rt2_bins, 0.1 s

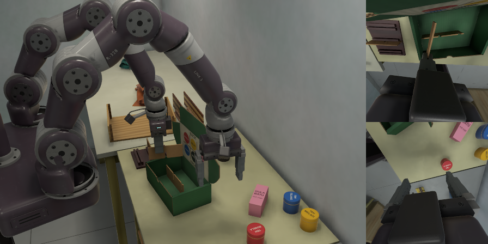R 415 -286 216, 0 0 -100, 94 -33 -1, 94. L 404 45 136, 0 1 -100, -38 -93 -1, 2. Base. Camera -67 -955 821, 44 77 -47, 86 -51 -4

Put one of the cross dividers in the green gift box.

0 128 128 128 128 128 128 0 129 119 125 128 129 145 255 128 128 128
